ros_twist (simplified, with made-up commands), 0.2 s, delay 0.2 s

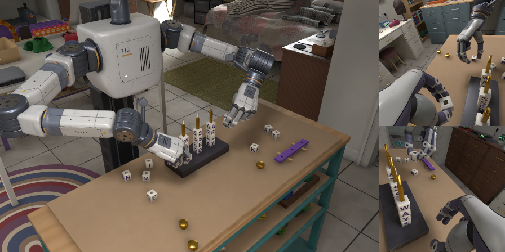R 528 -149 916, -26 30 -92, 76 65 0, 36, tips 15 21 124, 24 72 125, 6 72 125, -10 40 66, -21 39 59. L 556 67 975, -31 -26 -91, -64 77 0, 19, tips 15 -29 124, 24 -62 126, 7 -63 125, -11 -43 56, -22 -42 51. Base. Camera 1189 -668 1564, -63 56 -53, 67 74 -1

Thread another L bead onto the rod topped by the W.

right_twist: {linear: {x: 0.004, y: -0.118, z: -0.029}, angular: {x: 0.00, y: 0.00, z: -0.69}}
right_gripper: {position: 0.036}
right_thumb: {thumb_x: 0.000, thumb_y: 0.000, thumb_z: 0.000}
right_index: {index_x: 0.000, index_y: 0.000, index_z: 0.000}
right_middle: {middle_x: 0.000, middle_y: 0.000, middle_z: 0.000}
right_ring: {ring_x: 0.000, ring_y: 0.000, ring_z: 0.000}
right_little: {little_x: 0.000, little_y: 0.000, little_z: 0.000}
left_twist: {linear: {x: -0.047, y: -0.134, z: 0.058}, angular: {x: 0.00, y: -0.01, z: -0.65}}
left_gripper: {position: 0.004}
left_thumb: {thumb_x: 0.000, thumb_y: 0.000, thumb_z: 0.000}
left_index: {index_x: 0.000, index_y: 0.000, index_z: 0.000}
left_middle: {middle_x: 0.000, middle_y: 0.000, middle_z: 0.000}
left_ring: {ring_x: 0.000, ring_y: 0.000, ring_z: 0.000}
left_little: {little_x: 0.000, little_y: 0.000, little_z: 0.000}
cmd_vel: {linear: {x: 0.000, y: 0.000}, angular: {z: 0.00}}
